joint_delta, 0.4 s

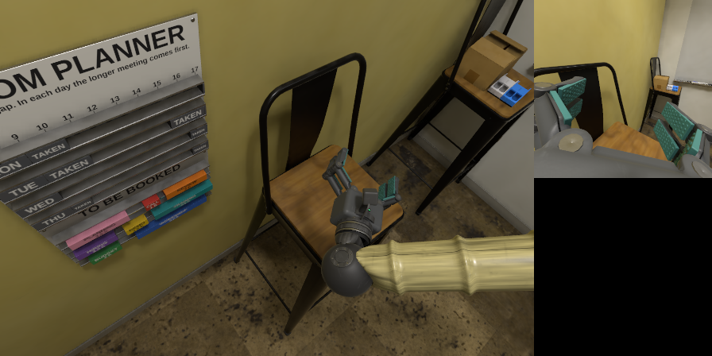R joints 130 35 45 122 30 98 138, 801 -252 1097, 83 -56 -7, -55 -79 -27, 112. Torso joints 537. Base. Camera 505 106 1633, 49 -24 -84, -27 -96 11

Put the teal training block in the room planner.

R499502498499498498500500 B437499524
